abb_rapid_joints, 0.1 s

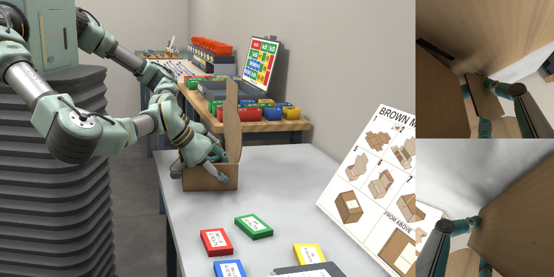R joints 54 28 -78 101 42 -76 -6, 591 -55 43, 65 23 -72, -28 96 4, 3, tips 0 -14 144, 5 6 141, -6 6 141. L joints 52 29 -86 109 46 -113 42, 544 150 27, 68 21 -70, -27 96 3, 0, tips 0 7 145, -1 -6 143, -10 -5 146. Torso joints 364. Base. Camera 704 -1126 478, -14 95 -29, 99 15 2
T_ROB_R: MoveAbsJ [53.5,27.5,-78.2,100.9,41.9,-75.6,-5.6], vmax, fine, tool0;
T_ROB_R: g_MoveTo 3.4;
T_ROB_R: Set_thumb [0.0,-13.8,143.9];
T_ROB_R: Set_index [4.7,5.5,141.3];
T_ROB_R: Set_middle [-5.7,5.8,140.9];
T_ROB_L: MoveAbsJ [52.3,29.1,-85.8,108.9,45.9,-113.4,42.2], vmax, fine, tool0;
T_ROB_L: g_MoveTo 0.0;
T_ROB_L: Set_thumb [0.0,6.6,144.7];
T_ROB_L: Set_index [-0.8,-6.1,142.9];
T_ROB_L: Set_middle [-9.6,-4.5,146.4];
Set_torso [363.7];
Set_base [0.0,0.0,0.0];

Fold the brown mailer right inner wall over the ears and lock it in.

T_ROB_R: MoveAbsJ [53.4,27.4,-78.1,100.8,41.3,-75.5,-5.5], vmax, fine, tool0;
T_ROB_R: g_MoveTo 10.9;
T_ROB_R: Set_thumb [0.0,8.1,131.0];
T_ROB_R: Set_index [-15.1,-8.8,123.2];
T_ROB_R: Set_middle [13.3,-7.1,124.9];
T_ROB_L: MoveAbsJ [52.0,29.0,-86.2,108.0,45.6,-112.6,42.1], vmax, fine, tool0;
T_ROB_L: g_MoveTo 32.3;
T_ROB_L: Set_thumb [0.0,-17.9,127.9];
T_ROB_L: Set_index [-24.2,13.7,118.7];
T_ROB_L: Set_middle [23.7,14.0,116.9];
